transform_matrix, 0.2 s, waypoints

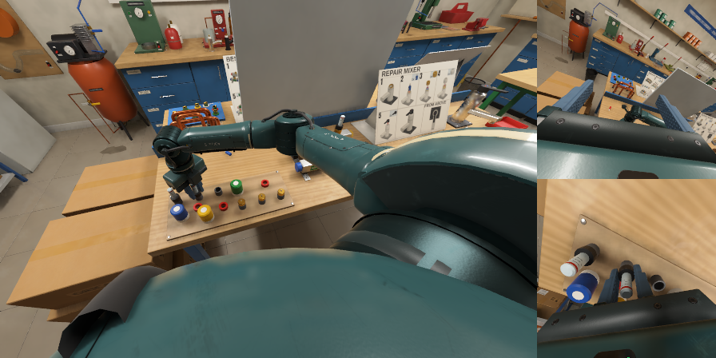R 522 -52 35, 0 0 -100, 38 -92 0, 26. L 406 194 509, 88 -42 -23, -36 -90 25, 110. Base. Head -35 50. Camera 93 -45 518, 53 -37 -76, -58 -82 0
right matrix: 0.923 0.385 0.002 0.522 0.385 -0.923 0.004 -0.052 0.004 -0.003 -1.000 0.035; gripper: 0.026
left matrix: 0.315 -0.360 0.878 0.406 0.140 -0.898 -0.418 0.194 0.939 0.255 -0.233 0.509; gripper: 0.110
base: 0.000 0.000 0.000
head: -0.614 0.864

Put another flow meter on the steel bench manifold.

right matrix: 0.923 0.384 0.003 0.522 0.384 -0.923 0.004 -0.052 0.004 -0.002 -1.000 0.042; gripper: 0.002
head: -0.611 0.863
